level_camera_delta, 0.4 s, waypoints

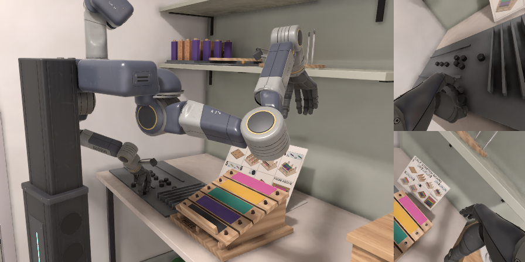R 296 151 981, 0 100 0, 66 0 75, 96, tips 15 -12 123, 21 106 124, 4 106 125, -13 107 122, -28 104 102. L -227 578 1376, 0 100 0, -27 0 -96, 32, tips 15 -23 125, 24 -70 125, 6 -70 125, -10 -40 66, -21 -39 60. Base. Camera 604, 0 21 98, 100 -2 0

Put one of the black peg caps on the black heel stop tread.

R501500500500500500500 L501500499500501500499t500499500i500500500m500500500r500500500l500500500 B500500500
